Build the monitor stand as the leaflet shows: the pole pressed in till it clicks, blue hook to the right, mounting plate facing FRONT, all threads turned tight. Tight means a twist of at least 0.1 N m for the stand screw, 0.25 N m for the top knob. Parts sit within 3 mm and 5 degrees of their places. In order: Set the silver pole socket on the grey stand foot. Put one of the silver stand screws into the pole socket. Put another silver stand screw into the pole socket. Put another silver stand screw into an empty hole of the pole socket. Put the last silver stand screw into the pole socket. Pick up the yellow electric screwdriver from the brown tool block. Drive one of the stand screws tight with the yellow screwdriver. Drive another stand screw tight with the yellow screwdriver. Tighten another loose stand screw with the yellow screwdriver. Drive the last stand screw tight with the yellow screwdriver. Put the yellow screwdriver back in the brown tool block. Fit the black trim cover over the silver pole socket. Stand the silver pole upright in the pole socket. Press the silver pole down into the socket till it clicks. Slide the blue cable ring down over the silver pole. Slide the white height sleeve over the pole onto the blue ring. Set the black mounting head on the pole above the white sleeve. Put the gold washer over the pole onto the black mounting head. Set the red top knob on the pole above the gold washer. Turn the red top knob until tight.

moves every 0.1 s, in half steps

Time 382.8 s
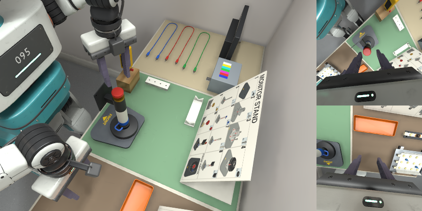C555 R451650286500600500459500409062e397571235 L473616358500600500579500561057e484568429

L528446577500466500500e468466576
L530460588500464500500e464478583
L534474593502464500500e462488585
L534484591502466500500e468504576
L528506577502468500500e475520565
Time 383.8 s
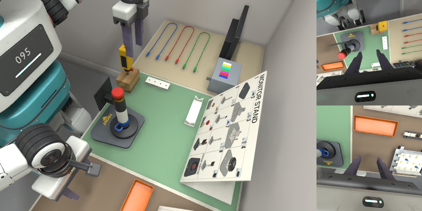C555 R452650286500600500459500409062e397571235 L484614388500600500544500590057e472569459

hold
hold
hold
hold
hold
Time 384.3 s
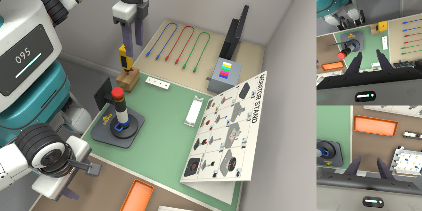C555 R452650286500600500459500409062e397571235 L484614389500600500544500590057e472569459

hold
hold
hold
hold
hold
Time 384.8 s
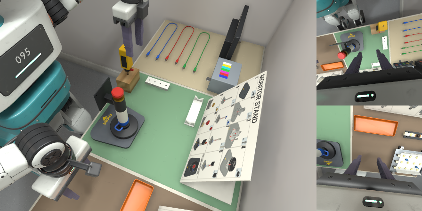C555 R452650286500600500459500409062e397571235 L484614389500600500544500590057e472569459

done
